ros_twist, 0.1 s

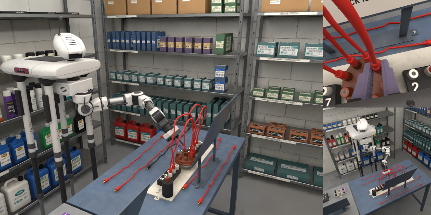R 931 35 145, 71 0 -71, -1 -100 -1, 15. Base. Camera 1472 -1234 835, -45 84 -31, 88 47 -1

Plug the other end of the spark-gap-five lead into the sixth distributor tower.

twist: {linear: {x: 0.028, y: 0.000, z: -0.040}, angular: {x: 0.00, y: 0.00, z: 0.00}}
gripper: {position: 0.000}
cmd_vel: {linear: {x: 0.000, y: 0.000}, angular: {z: 0.00}}
